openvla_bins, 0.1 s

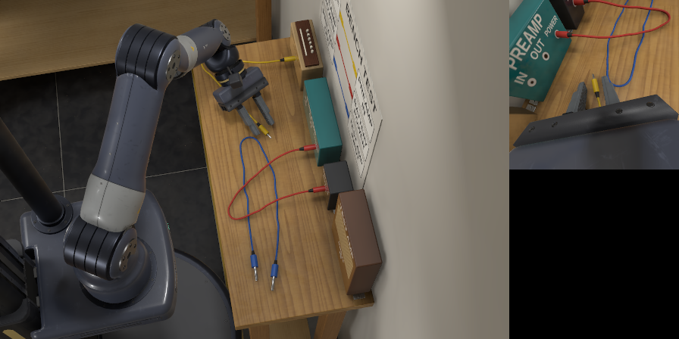R 16 -100 1708, 49 80 33, -78 58 -24, 30. Camera 1538, -2 -41 -91

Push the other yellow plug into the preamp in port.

128 128 129 128 128 128 71
